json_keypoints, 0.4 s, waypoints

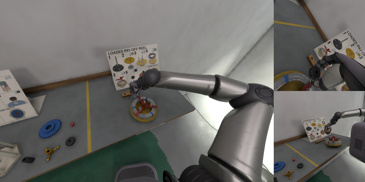R 479 -42 150, 1 0 -100, 87 50 1, 25, tips 12 21 104, 20 58 105, 5 58 105, -8 36 46. Base. Head -7 47. Camera 130 -11 551, 68 -8 -73, -12 -99 0
{"arm": {"points": [478.7, -42.3, 269.8, 460.0, -53.3, 149.7, 498.9, -31.0, 150.0], "thumb": [12.1, 20.6, 104.1], "index": [20.2, 58.3, 105.2], "middle": [4.6, 57.7, 105.2], "ring": [-8.4, 36.4, 46.4]}, "base": [0.0, 0.0, 0.000], "head": [-0.120, 0.820]}

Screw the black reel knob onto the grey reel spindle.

{"arm": {"points": [441.7, -92.5, 268.4, 428.4, -100.4, 148.4, 454.6, -85.3, 148.4], "thumb": [14.7, 46.4, 94.8], "index": [18.3, 44.7, 101.1], "middle": [4.5, 45.2, 100.6]}, "base": [0.0, 0.1, 0.000]}
